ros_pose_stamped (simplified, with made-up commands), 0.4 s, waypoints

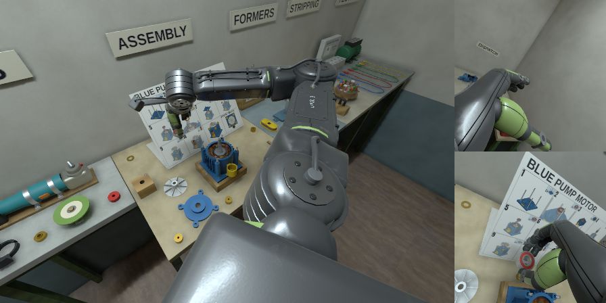R 413 -461 1016, 0 0 -100, 75 -66 1, 27, tips 14 23 124, 24 65 125, 6 65 125, -10 43 56, -22 42 50. L 433 334 1412, 95 -26 -16, -30 -91 -29, 96, tips 15 12 123, 21 -106 124, 4 -106 125, -13 -107 122, -28 -104 102. Base. Head -65 45. Camera 55 -75 1427, 30 -64 -71, -91 -43 0
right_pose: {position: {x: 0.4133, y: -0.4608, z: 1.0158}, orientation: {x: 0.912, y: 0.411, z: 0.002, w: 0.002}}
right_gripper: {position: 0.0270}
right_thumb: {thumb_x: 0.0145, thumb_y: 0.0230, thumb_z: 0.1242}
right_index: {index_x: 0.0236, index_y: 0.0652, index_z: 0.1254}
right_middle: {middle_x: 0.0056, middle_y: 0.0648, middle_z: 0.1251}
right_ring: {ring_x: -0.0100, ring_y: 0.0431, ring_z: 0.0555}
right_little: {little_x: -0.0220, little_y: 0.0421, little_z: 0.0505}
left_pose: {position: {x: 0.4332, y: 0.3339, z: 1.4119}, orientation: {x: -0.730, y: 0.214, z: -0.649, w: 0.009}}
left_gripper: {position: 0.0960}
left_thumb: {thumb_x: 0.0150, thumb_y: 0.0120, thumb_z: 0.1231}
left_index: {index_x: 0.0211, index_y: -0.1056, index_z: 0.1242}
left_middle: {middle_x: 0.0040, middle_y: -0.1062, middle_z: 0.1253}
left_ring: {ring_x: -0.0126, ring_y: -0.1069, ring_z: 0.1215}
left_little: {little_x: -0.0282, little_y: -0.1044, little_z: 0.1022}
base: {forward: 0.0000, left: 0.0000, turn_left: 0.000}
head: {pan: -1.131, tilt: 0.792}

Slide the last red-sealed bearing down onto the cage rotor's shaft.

right_pose: {position: {x: 0.3104, y: -0.4999, z: 1.0166}, orientation: {x: 0.816, y: 0.578, z: 0.002, w: -0.001}}
right_gripper: {position: 0.0121}
right_thumb: {thumb_x: 0.0170, thumb_y: 0.0457, thumb_z: 0.1177}
right_index: {index_x: 0.0220, index_y: 0.0541, index_z: 0.1222}
right_middle: {middle_x: 0.0055, middle_y: 0.0548, middle_z: 0.1219}
right_ring: {ring_x: -0.0101, ring_y: 0.0434, ring_z: 0.0554}
right_little: {little_x: -0.0213, little_y: 0.0412, little_z: 0.0509}
left_pose: {position: {x: 0.4315, y: 0.3342, z: 1.4122}, orientation: {x: -0.730, y: 0.214, z: -0.649, w: 0.009}}
base: {forward: -0.0001, left: 0.0003, turn_left: 0.000}
